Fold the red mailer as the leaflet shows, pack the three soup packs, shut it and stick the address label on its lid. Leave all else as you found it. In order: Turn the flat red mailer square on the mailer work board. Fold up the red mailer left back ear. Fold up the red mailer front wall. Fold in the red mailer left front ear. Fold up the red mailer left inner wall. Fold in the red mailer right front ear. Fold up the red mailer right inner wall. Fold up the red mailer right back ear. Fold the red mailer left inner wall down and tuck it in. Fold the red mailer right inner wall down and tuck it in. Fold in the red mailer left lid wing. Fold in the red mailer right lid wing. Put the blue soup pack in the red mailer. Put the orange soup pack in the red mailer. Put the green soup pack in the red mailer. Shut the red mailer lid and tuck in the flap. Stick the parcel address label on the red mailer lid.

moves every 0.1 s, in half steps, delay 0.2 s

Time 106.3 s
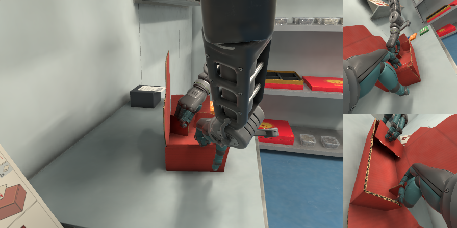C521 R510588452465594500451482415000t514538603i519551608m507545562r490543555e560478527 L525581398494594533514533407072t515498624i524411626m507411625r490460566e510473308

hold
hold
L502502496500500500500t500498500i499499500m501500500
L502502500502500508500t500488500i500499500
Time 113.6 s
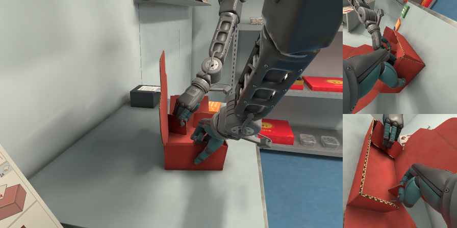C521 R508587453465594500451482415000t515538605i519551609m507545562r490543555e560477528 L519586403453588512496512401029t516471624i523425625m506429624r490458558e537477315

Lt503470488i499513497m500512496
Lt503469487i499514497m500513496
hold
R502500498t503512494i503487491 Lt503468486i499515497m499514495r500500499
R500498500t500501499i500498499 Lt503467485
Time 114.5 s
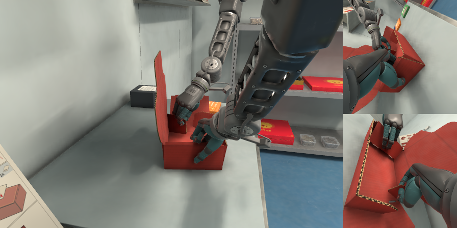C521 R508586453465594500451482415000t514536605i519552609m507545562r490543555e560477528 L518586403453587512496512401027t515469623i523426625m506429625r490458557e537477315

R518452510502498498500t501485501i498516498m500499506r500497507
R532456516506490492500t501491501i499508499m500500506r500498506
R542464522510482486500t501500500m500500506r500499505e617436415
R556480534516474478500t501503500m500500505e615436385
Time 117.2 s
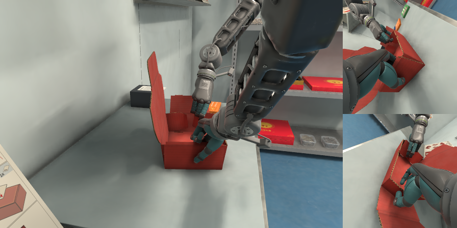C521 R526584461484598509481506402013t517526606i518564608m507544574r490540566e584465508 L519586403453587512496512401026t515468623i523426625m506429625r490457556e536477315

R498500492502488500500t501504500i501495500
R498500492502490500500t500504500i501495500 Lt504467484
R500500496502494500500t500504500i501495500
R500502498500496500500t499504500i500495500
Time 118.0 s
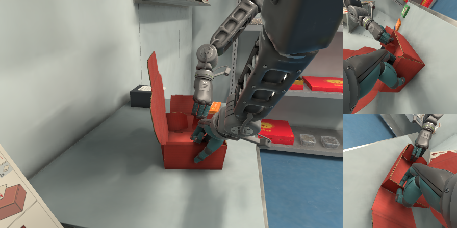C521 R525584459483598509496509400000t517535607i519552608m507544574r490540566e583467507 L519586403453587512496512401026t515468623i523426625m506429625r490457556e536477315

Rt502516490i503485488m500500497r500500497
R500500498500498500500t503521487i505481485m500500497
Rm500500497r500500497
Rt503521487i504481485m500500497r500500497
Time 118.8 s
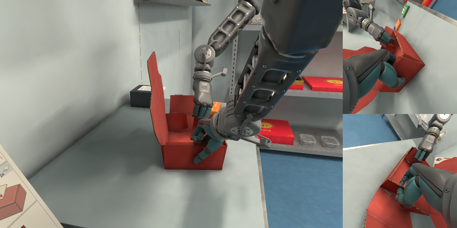C521 R525585457482598509505510401000t518536606i520550607m507544568r490540560e581469507 L518587403453587512496512401026t515468623i523426625m506429625r490457556e536477315

R500516500m500500497r500501498
R500516500
R500516500
Rt503522487m500501499r500501499
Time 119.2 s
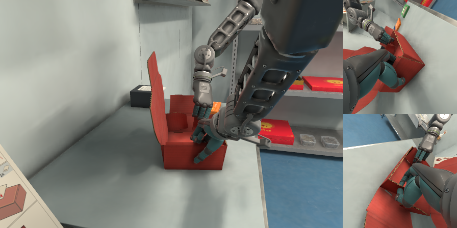C521 R525585456482598508505510401000t518536605i520550606m507544565r490541558e580470507 L518587403453588512496512401026t515468623i523426625m506429625r490457556e536477315

hold
R500518502
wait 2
L500502500t502470487i499516496m500514495
L500506500t501478492i499512498m500510497r500500499
L500512502t500484495i499508498m500507498
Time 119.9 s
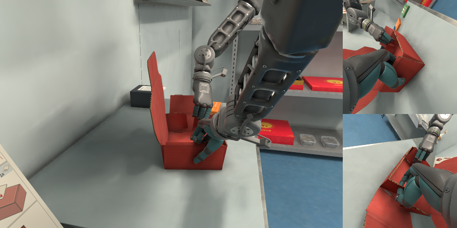C521 R525585456482598509506510401000t518536605i520550606m507545563r490543556e580470507 L518587403453587512496512401026t515468623i523427625m506429625r490457556e536477315

L500518500t500488497i499506499m501505499
L500522500t502490497i500505499m500504499
L500524498t502492498i501504499m500502499
L500526498t502492499i501502500m500501500
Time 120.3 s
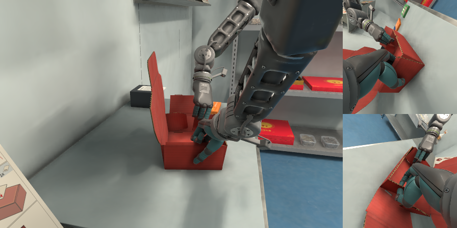C521 R525585456482598509506510401000t518536605i520550606m507545563r490543556e580470507 L519587403453587512496512401027t514470623i522427625m506430624r489456554e536477316

L500528496t502493499
Li500499501m500499501
R512510502 Lt501492498m500499500
R512514502 Lt501493499m500499500
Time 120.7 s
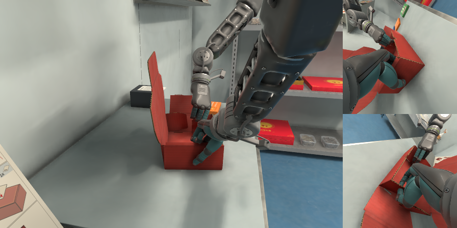C521 R523587456481598509505510401000t516536605i520550607m507545563r490543556e579471507 L518588404453587512496511401029t514474624i523429625m506431624r489457553e537478317

R512514502 Lm500499500r500500503
R512516502
hold
R512518504 Lr501500504
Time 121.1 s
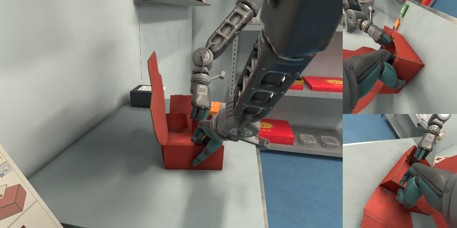C521 R523587456481598508505509401000t516536605i520550606m507545563r490543556e579471507 L518588404453587512496511401031t514474624i523427625m506430624r489457553e537478317

Lt502493499
hold
hold
R504498500500500500500
R506494500 Lm500499500
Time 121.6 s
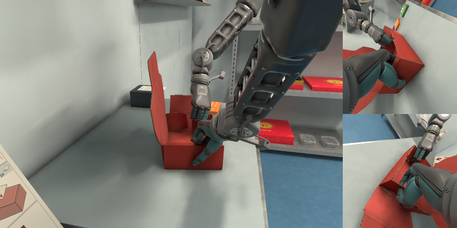C521 R523587456481598508505510401000t516536605i520550606m507545563r490543556e579471507 L518588404453587512496511401031t514475624i523427625m506430624r489457553e537478317

hold
hold
hold
L498494504500500500500
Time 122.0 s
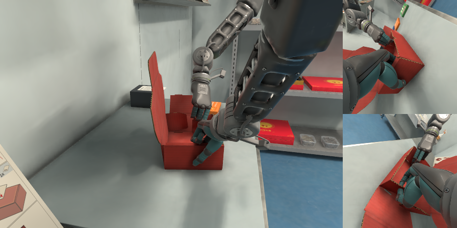C521 R523586456482598508505509401000t516536606i520550607m507545563r490543556e579471507 L518588404453587512496511401032t514475624i523427625m506429624r489457553e537478317

L496488508502500500500
L494490508518500502500t501493498i500503499m500502500
L492490498532500502500t500492498r500500501
Ri505481484 L496492494526500500500t500491498
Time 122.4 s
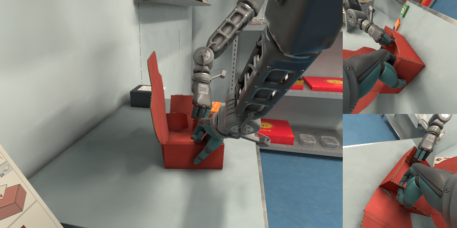C521 R524586456482598508505509401000t516536606i520550607m507545563r490543556e579471507 L518586405453587512496512401033t515475625i523426625m506429624r490457556e539478316

L502498498t500491498i500501500
R502502500
hold
hold
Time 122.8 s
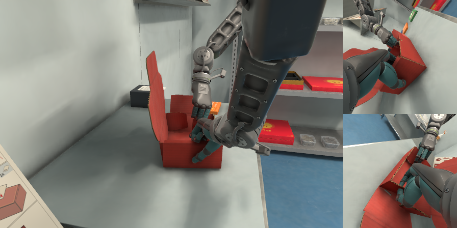C521 R524586456482598508505509401000t516536606i519550607m507545563r490543556e579471507 L518585404453585524496526403031t515475624i523428625m506430624r490457557e528478315

L500506502
L500512502
L500514504
L502514502
L502520502
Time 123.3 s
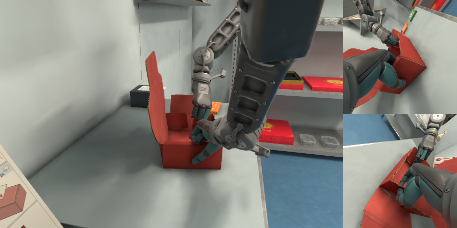C521 R524586456482598508505509401000t516536606i519550607m507545563r490543556e579470507 L518586404453585525496526404031t515474624i524427625m506430624r490457557e528479315

L502524500
L502528500496500498500
L502530500492500498500
L502530500492500498500
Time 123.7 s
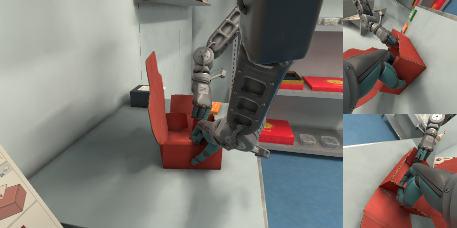C521 R524586456482598508506509401000t516536606i519550607m507545563r490543556e579470507 L518587405452584525496526404032t514475624i523428625m506430624r489456556e528479316

L502530498492500498500
L502530498
hold
hold
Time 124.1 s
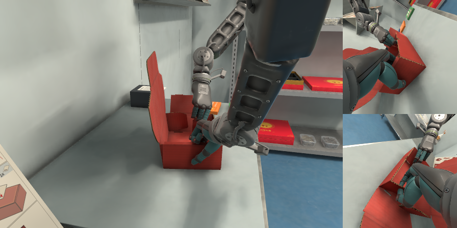C521 R524586456482598508506509401000t516536606i519550607m507545563r490543556e579471507 L517587405452586520496521402032t514476624i523428625m506430624r489457555e531479316

Lt502481496i499506499m500505499r501501504
L504526498t504467489i499513497m499511496
L504526496498500498500t506458482i498518495m499516494r501501503
L504524498498500498500t506459481r500500502
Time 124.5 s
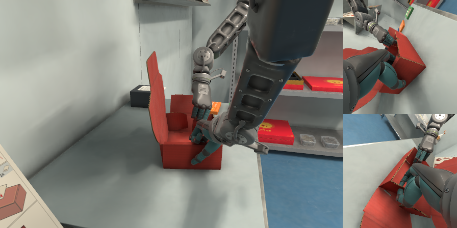C521 R524586456482598508506509401000t516536606i519550607m507545563r490543556e579471507 L517587405452586519496520402029t514475624i523430625m506432624r489457554e531479316

L504524498496500498500t506458481i499513496m500512495
L504524498496500498500
L504524496
Lr501500501
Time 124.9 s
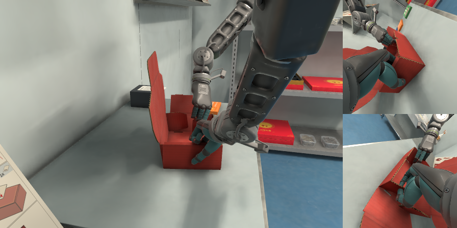C521 R524586456482598508506509401000t516536606i519550607m507545563r490543556e579471507 L517587404452586516496516401019t514471624i523436624m506438622r489457554e533478316

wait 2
L504524498t504466485i499508497m500507497
L504526498t503472489i499505498m500505498
L504528498t503476491i499503499m500503499
Lt502478493i500502500m500501500
L504530496498500498500t502480494i500501500
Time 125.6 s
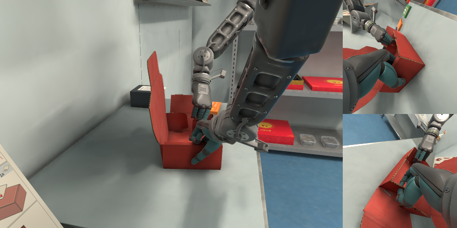C521 R524586456482598508505509401000t516536606i519550607m507545563r490543556e579471507 L517587404452586516496516401020t515471624i523436624m506438623r490456554e534478316

L504530496496500498500t502482495i500501500m499500500
L504528496496500498500t502483495i500501500
Lt502484496
Li500501500m501500500
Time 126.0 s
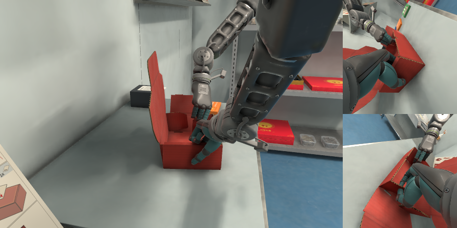C521 R524586456482598508505509401000t516536606i519550607m507545563r490543556e579471507 L517587404452587514496514401022t515472624i523434624m506437623r489457554e535478316

Lt502485496
hold
Li500501500
hold
Lt502476492i499506498m499505498r500500503
Lt504463484i499513496m499511496
L504528494498500498500t505459481i498514495m499513495
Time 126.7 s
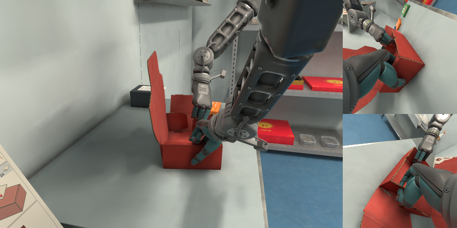C521 R524586456482598508505509401000t516536606i519550607m507545563r490543556e579471507 L517587404452587513496513401023t515472624i523433625m507435623r490457553e536478317

L504528492t506458480i498514495m500512495
L504528492496498498500
L504528492496498498500i499512496r501500502
Ri505480483 L504526492498500496500m499511495
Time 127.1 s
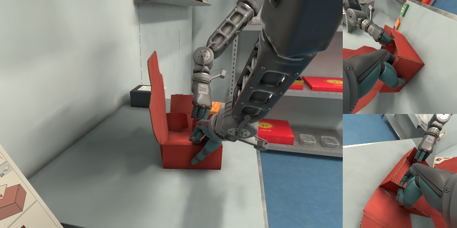C521 R524586456482598508505509401000t516536606i519550607m507545563r490543556e579471507 L517588404452587512496511401017t515470624i522438623m506439622r489457554e538478317

hold
hold
hold
Lt504467486i499508498m499508497
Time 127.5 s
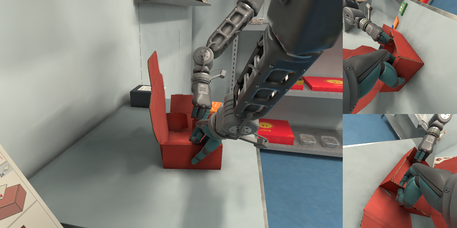C521 R524586456482598508505509401000t516536606i520550607m507545563r490543556e579471507 L517588404452587509496508400016t515469624i523438623m506439622r489457553e540477317

L504528494t503473490i500505499m500504499
L504528494500500498500t502477492i500503499m500502499
L504528496494500498500t502480493i500502499m500501499
L506528496490498498500t502482495i500501500
L506528498490498498500t502484495i500501500m500500501
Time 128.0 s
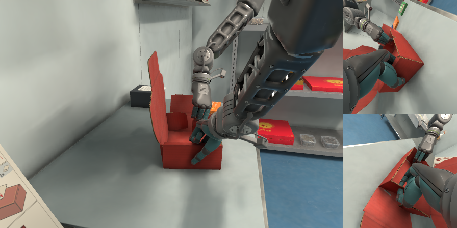C521 R524586456482598508505509401000t516536606i520550607m507545563r490543556e579471507 L517588404452587509496508400017t515469624i523436624m506438623r489457553e541477317

L506528500490500498500t501486496i500501500m500500501
L506528500490500498500i500501500
L508526500492500498500t501488497i500501500
L508524500494500498500m500501500
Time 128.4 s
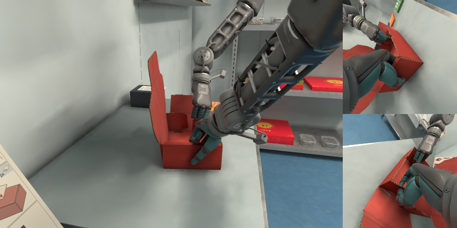C521 R524586456482598508505509401000t516536606i520550607m507545563r490543556e579471507 L517588404452587502496500400019t515469624i523434624m506436624r489458552e550477322

L506524498
Li500501500m500500499
Lt503487497
hold
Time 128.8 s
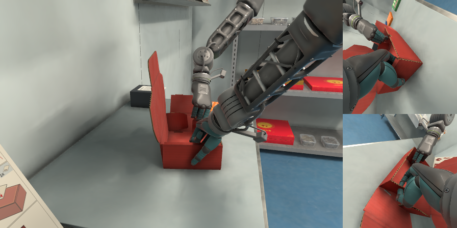C521 R524586456482598508505509401000t516536606i520550607m507545563r490543556e579471507 L517589404451587499496497400020t513470624i523434625m506436624r489458551e559475327

Lt503488497m500500501
hold
hold
Lt504478493i499506498m500505498r501500506
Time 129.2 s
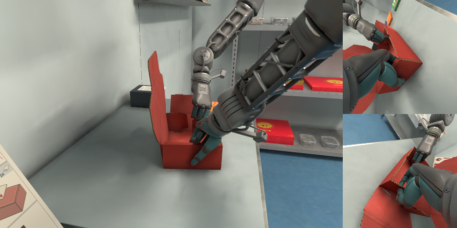C521 R524586456482598508505509401000t516536606i520550607m507545563r490543556e579471507 L517589404451587499496497400021t513470624i523433625m506435624r489458551e560475328

L506520498t505465485i499513496m500512495
L506518496t507460480i498516494m499514493r501499506
L504518496t507459480i498516495m499514494r501499505
L504518494
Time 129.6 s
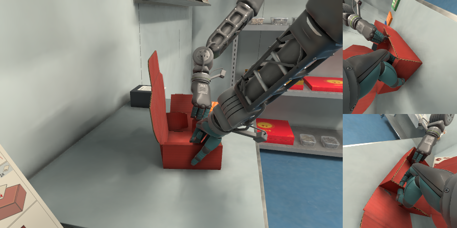C521 R523586456481598508505509401000t516536606i520550607m507545563r490543556e579471507 L517589404451587498496496400017t513469624i523436624m506438623r488458551e561475328

L504518492
L504516492
hold
hold
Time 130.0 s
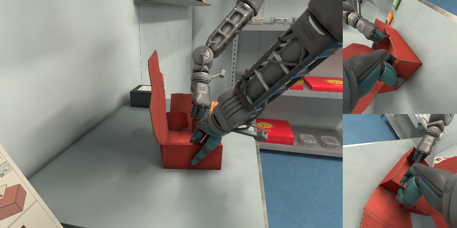C521 R523586456482598508505509401000t516536606i520550607m507545563r490543556e580470507 L517589404453588498499497400014t512469624i522439624m505440623r488458551e562475329

Lt508459479
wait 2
L500484508500502500500t507466485i500509497m500508496
L492472520502500502500t505473490i500504498m500504498e566480561
L472460552516498504500t504479493i500503499m501502499e478510486
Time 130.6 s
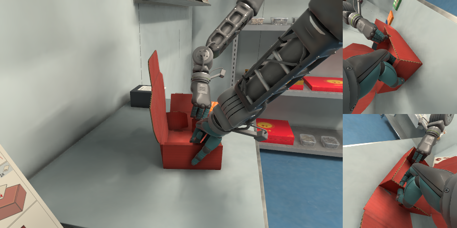C521 R523586456481598508505509401000t516536606i520550607m507545563r490543556e580470507 L517589404453588498498496400014t513468624i522439624m505440623r488458552e562474329

L462468540520500508500t502482494i500502499m501501499e385530397
L500492484512500498500t501483494i500498500m500499500e353520371
L524500464508500492500t501484495i501497501m500499501e381504405
L508496476510500496500t500487496e424498449
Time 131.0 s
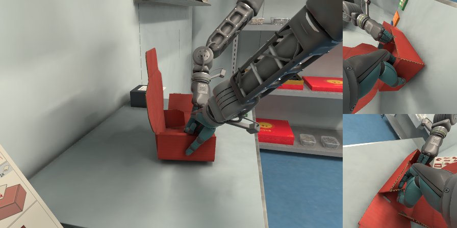C521 R523586457481598508506509401000t513535607i520549607m507545563r490543556e580470508 L514584409450587503499503400016t515470625i523438624m506439623r489456555e563475330

L502494498514500500500t500492498i500502500m500502499e452500474
Li499502499
Lt500492498
Li500501500
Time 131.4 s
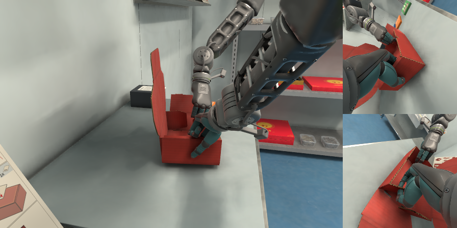C521 R524586456481598508505509401000t515535607i520549607m507545563r490543556e580470507 L517583405453588508499509400017t515467624i523435625m506436624r489457556e545475317

Li501500500
L500504500t500490497i500501500m500503499
L500514500t500486495i500503499m500505498
L500524498
